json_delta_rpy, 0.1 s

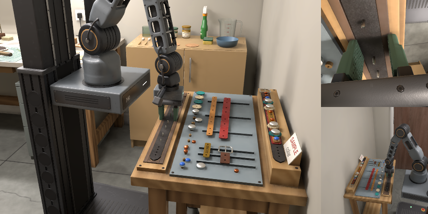R 341 -66 21, 0 0 -100, -99 -12 0, 38. Base. Camera 654 -1089 528, -29 87 -41, 95 32 -1

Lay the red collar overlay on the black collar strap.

{"arm": {"position": {"x": 1.9, "y": 0.5, "z": 1.1}}}
